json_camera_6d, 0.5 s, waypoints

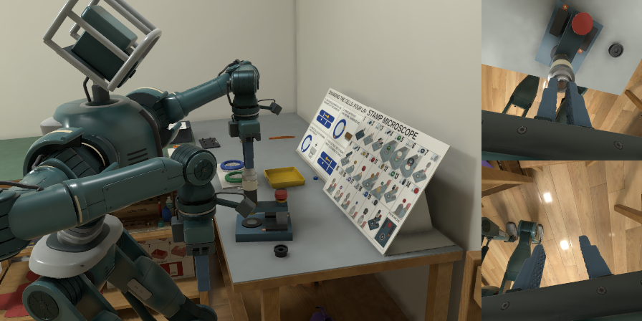R -67 203 832, 5 94 33, 12 32 -94, 47. L 21 5 1220, 6 94 34, 19 32 -93, 13. Base. Camera 616, -5 -94 -33
{"right": {"position": [-0.067, 0.203, 0.832], "rotation": [0.991, -0.087, 0.102, 0.124, 0.321, -0.939], "gripper": 0.047}, "left": {"position": [0.021, 0.005, 1.220], "rotation": [0.981, -0.115, 0.159, 0.188, 0.322, -0.928], "gripper": 0.013}, "base": [0.000, 0.000, 0.000]}

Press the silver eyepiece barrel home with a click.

{"right": {"position": [-0.067, 0.204, 0.832], "rotation": [0.991, -0.086, 0.102, 0.124, 0.321, -0.939], "gripper": 0.047}, "left": {"position": [0.022, 0.007, 1.223], "rotation": [0.983, -0.105, 0.154, 0.180, 0.319, -0.930], "gripper": 0.028}, "base": [0.000, 0.000, 0.000]}
